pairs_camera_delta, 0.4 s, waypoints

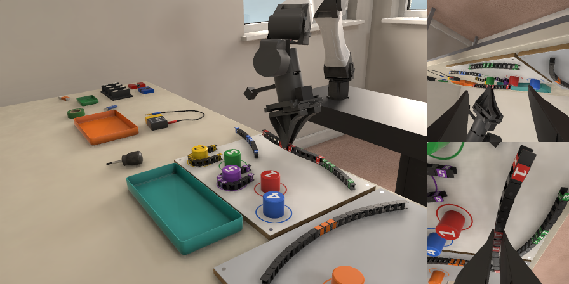R 162 1 810, 19 98 7, 86 -20 47, 10. L 458 -14 702, -73 49 47, -10 61 -79, 75. Camera 392, -6 -92 -39

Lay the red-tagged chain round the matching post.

R: position x=-53 y=+34 z=-73 rotation rx=-6.0 ry=-3.1 rz=+8.2 grip=-3 | L: position x=+0 y=+0 z=+0
